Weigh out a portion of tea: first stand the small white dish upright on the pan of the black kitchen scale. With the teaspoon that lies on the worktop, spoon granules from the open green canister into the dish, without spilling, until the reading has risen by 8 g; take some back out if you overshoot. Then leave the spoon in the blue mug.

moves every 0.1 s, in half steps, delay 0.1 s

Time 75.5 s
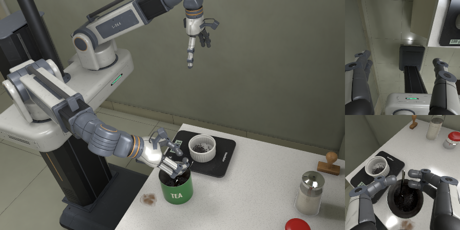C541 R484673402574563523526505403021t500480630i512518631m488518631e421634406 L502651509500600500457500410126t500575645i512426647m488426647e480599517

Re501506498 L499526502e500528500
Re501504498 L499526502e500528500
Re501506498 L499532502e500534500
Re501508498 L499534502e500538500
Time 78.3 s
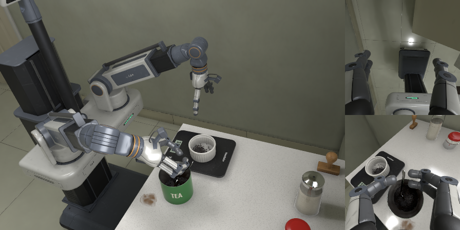C541 R484672402574563523526505403021t500480630i512518631m488518631e423645404 L502707509500600500457500410126t500575645i512426647m488426647e480655517

L500518500
Re501506498 L497516500e500518500
R497500500 L497510500
L499508502
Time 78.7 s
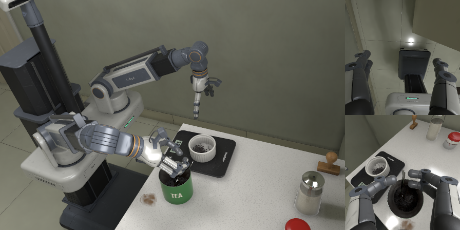C541 R484673402574563523526505404021t500480630i512518631m488518631e423645404 L502711509500600500457500410126t500575645i512426647m488426647e480659517

R499498502e500502500 Le500506500
hold
hold
hold
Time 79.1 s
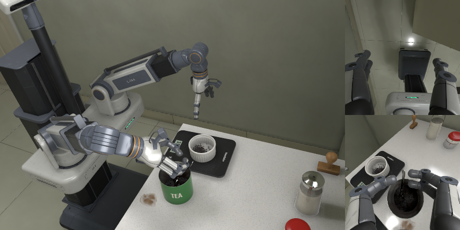C541 R484673402574563523526505404021t500480630i512518631m488518631e423646404 L502711509500600500457500410126t500575645i512426647m488426647e480661517

hold
R502500501497508497500
R503500503491518495500
R505502507487526494500
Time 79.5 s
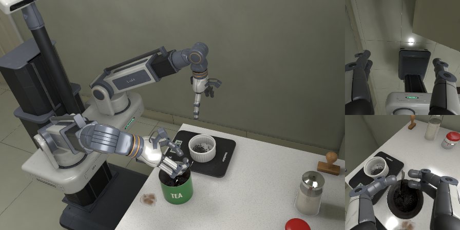C541 R484673402576563519522503402021t500480630i512518631m488518631e423646405 L502711509500600500457500410126t500575645i512426647m488426647e480661517

R506504508485532493500
R506504508485534493500
R506502508485534493500
R508502507485532493500
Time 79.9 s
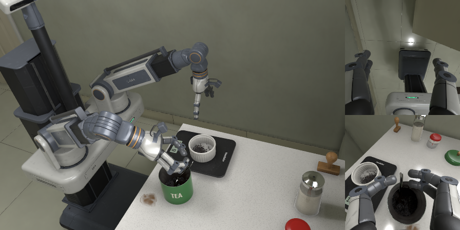C541 R486674402580560494499492400021t500480630i512518631m488518631e421650418 L502711509500600500457500410126t500575645i512426647m488426647e480661517

R509504508485532493500
R509504508487534494500
R508506507487534494500
R505512504488526495500
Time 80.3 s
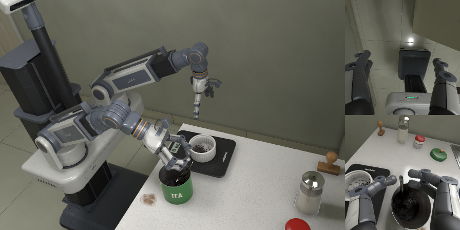C541 R488675403578554469474482405021t500480630i512518631m488518631e422654432 L502711509500600500457500410126t500575645i512426647m488426647e480661517

R502518501491516498500
R498522499496508499500
R497522497
R497512497
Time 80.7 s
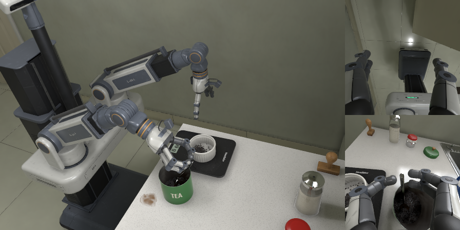C541 R488679403575551458464478409021t500480630i512518631m488518631e423659439 L502711509500600500457500410126t500575645i512426647m488426647e480661517

hold
R497498500
hold
R497498500500502500500
R497502500
R499506502500504503500
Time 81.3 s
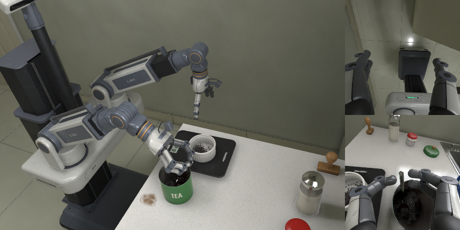C541 R488681402575551457463478410021t500480630i512518631m488518631e423661439 L502711509500600500457500410126t500575645i512426647m488426647e480661517

R499508502499504504500
R497506500497504503500
R497502500
hold
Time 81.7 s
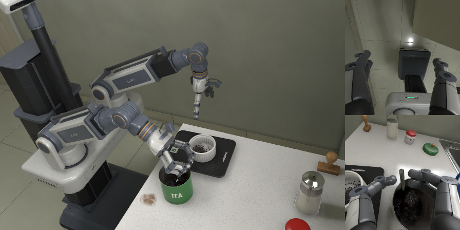C541 R488682402572552455461476411021t500480630i512518631m488518631e424662440 L502711509500600500457500410126t500575645i512426647m488426647e480661517

hold
Rt500506500i500495500m500495500
hold
Ri500495500m500495500
Rt500503500i500495500m500495500
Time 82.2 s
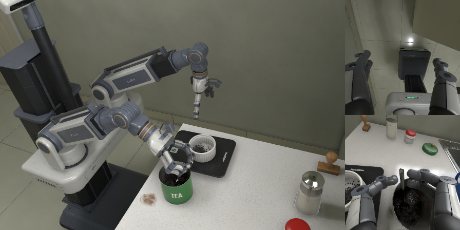C541 R488683402572552454461476411014t500484630i512515631m488515631e424662440 L502711509500600500457500410126t500575645i512426647m488426647e480661517

Rt500503500i500495500m500495500
Rt500503500i500495500m500495500
Rt500504500i500495500m500495500
Rt500504500i500495500m500495500
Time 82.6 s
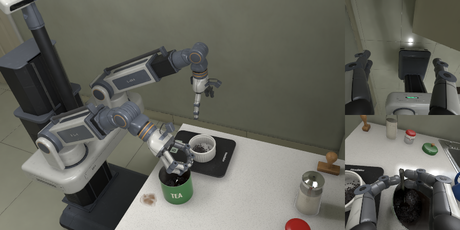C541 R488683402572552454461476411005t500488630i512510631m488510631e424662440 L502711509500600500457500410126t500575645i512426647m488426647e480661517

Rt500500499i500499499m500499499
Rt500502497i500497497m500498498
Rt500503497
Rt500504497i500497498m500497498
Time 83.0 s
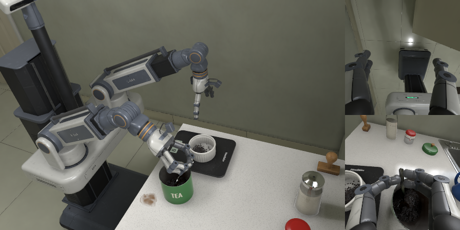C541 R488683402572552454461476411003t500488630i512508631m488508631e424662440 L502711509500600500457500410126t500575645i512426647m488426647e480661517

Rm500497499
hold
Rt500504498
hold
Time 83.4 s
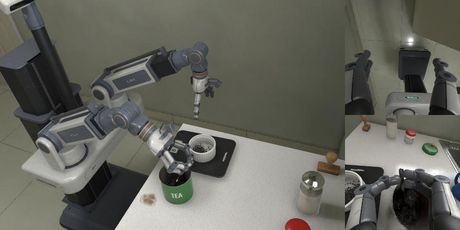C541 R488683402572552454461476411003t500488630i512508631m488508631e424662440 L502711509500600500457500410126t500575645i512426647m488426647e480661517

hold
hold
hold
hold
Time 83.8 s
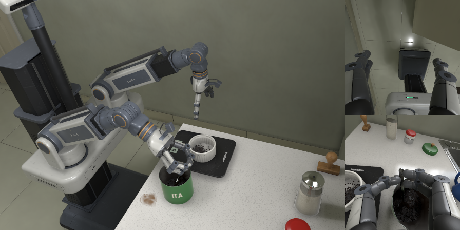C541 R488683402572552454461476411003t500488630i512508631m488508631e424662440 L502711509500600500457500410126t500575645i512426647m488426647e480661517

hold
hold
R496494499501502496500
R493490496504504493500
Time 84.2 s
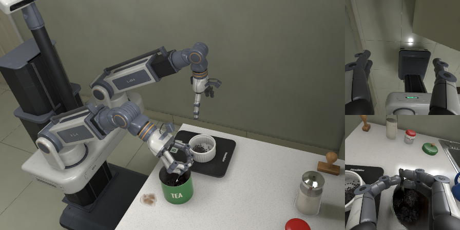C541 R488683402572552454461476411003t500488630i512508631m488508631e424662440 L502711509500600500457500410126t500575645i512426647m488426647e480661517

R494490492507506495500
R495494488511508496500
R495498485515508497500
R493500481518508500500
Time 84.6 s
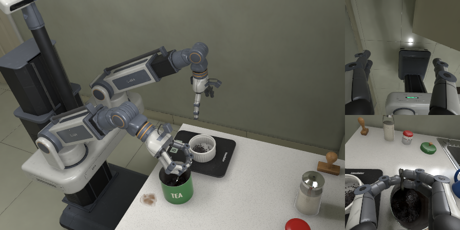C541 R487681401572552454456482412003t500488630i512508631m488508631e423661439 L502711509500600500457500410126t500575645i512426647m488426647e480661517

R494500479521508500500
R494500479521510500500
R492502482520510498500
R492502485518508500500
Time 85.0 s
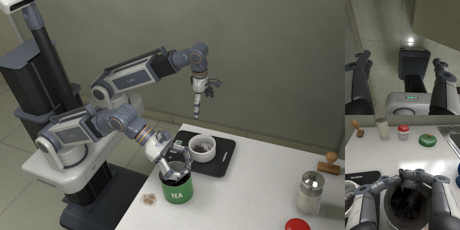C541 R486682396570558458451496413003t500488630i512508631m488508631e424658433 L502711509500600500457500410126t500575645i512426647m488426647e480661517

R491506489515504507500
R491506498511502512500
R496504502506500508500
hold
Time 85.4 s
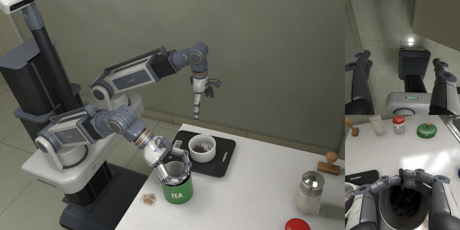C541 R484684394565565462447503415003t500488630i512508631m488508631e425656429 L502711509500600500457500410126t500575645i512426647m488426647e480661517

hold
hold
hold
R499494502499502504500
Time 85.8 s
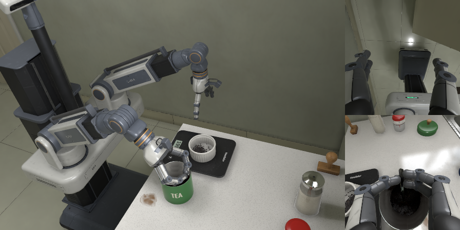C541 R484684394565567463447504415003t500488630i512508631m488508631e426655429 L502711509500600500457500410126t500575645i512426647m488426647e480661517

R500492500501504508500
R505486497505502512500
R512484492511500518500
R518484489515500523500
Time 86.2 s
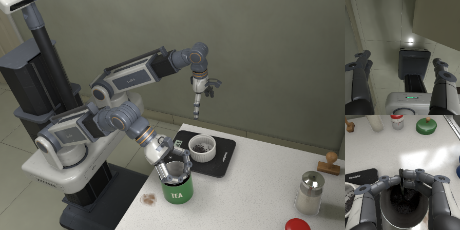C541 R484683394560571463446502416003t500488630i512508631m488508631e429652428 L502711509500600500457500410126t500575645i512426647m488426647e480661517

R519488487519500527500
R519490487521500528500
R520490486521500528500
R523492485519500527500
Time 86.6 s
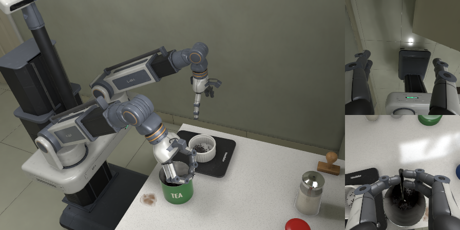C541 R488681391546585473446503416003t500488630i512508631m488508631e442642420 L502711509500600500457500410126t500575645i512426647m488426647e480661517

R523494485519500527500
R520492486519500527500
R516486487518500526500
R511478491513498519500
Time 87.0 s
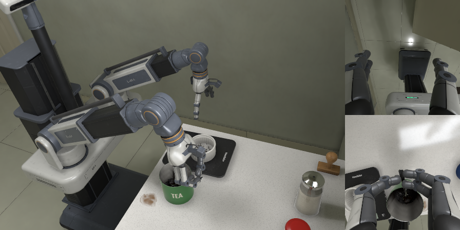C541 R493680388527595486445504417001t500489630i512509631m488506630e457634409 L502711509500600500457500410126t500575645i512426647m488426647e480661517

R507472495508498512500
R504472501503500505500
R508474509500502503500
R515484523i500497499
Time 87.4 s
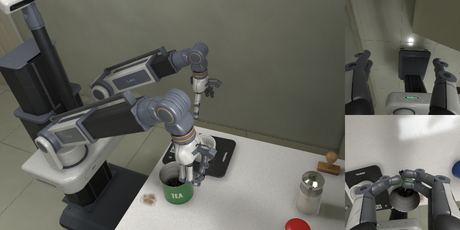C541 R495676387517598493445504416000t500490629i512508630m488505630e465627403 L502711509500600500457500410126t500575645i512426647m488426647e480661517

R525494535502500501500t500501500i500498500m500499500
R527498536t500501500
R516498521
R503498508498502499500t500502500i500499500m500499500
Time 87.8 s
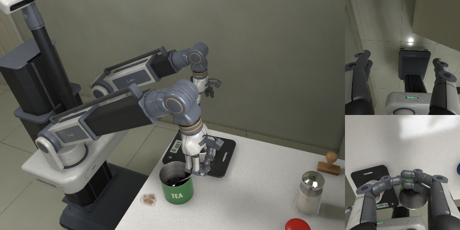C541 R499674393516599494445504417000t500492628i512505629m488505630e470626408 L502711509500600500457500410126t500575645i512426647m488426647e480661517

Ri500499500
Ri500498500m500498500
Rm500498499
Rt500501499
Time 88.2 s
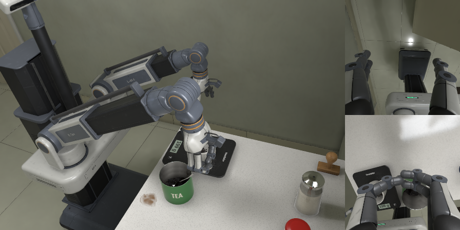C541 R500674394516598493444503417000t500493628i512504630m488504630e471626409 L502711509500600500457500410126t500575645i512426647m488426647e480661517

Rt500501500m500499500
hold
hold
hold
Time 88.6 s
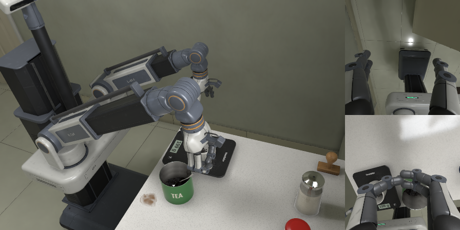C541 R500674394516598493444503417000t500493628i512504630m488504630e471626409 L502711509500600500457500410126t500575645i512426647m488426647e480661517

hold
hold
hold
hold
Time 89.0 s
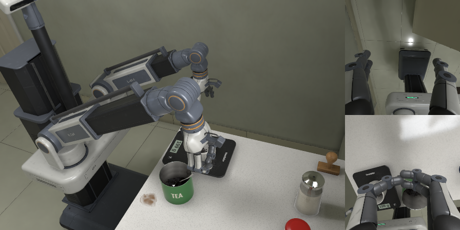C541 R500674394516598493444503417000t500493629i512504630m488504630e471626409 L502711509500600500457500410126t500575645i512426647m488426647e480661517

hold
R496498502491498498500t500500499i500499500
R492498501483498496500t500496500i500505500m500505500
R487498502472496492500t500490501i500512501m500511501
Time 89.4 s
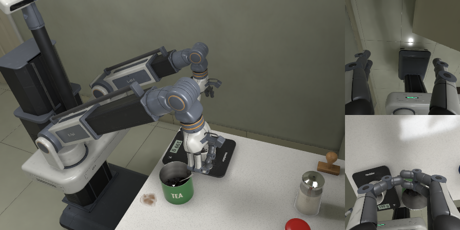C541 R500674394517598491444502417000t500493629i512504630m488504630e470626410 L502711509500600500457500410126t500575645i512426647m488426647e480661517

R486500501467496490500t500488502i500514500m500514500
R483500501462498489500t500490501
R482500500464498487500t500495500i500506500
R482500500465500486500m500503500
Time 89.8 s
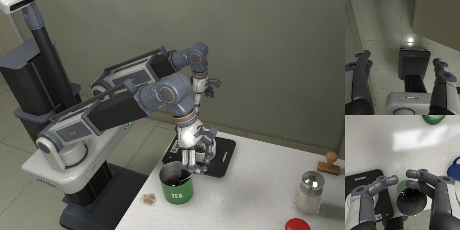C541 R498674394524592469446486417016t500482630i512516630m488516630e463631422 L502711509500600500457500410126t500575645i512426647m488426647e480661517

R484500500463502484500
R484502500463502484500
R483504498465504483500
R483504498467506480500
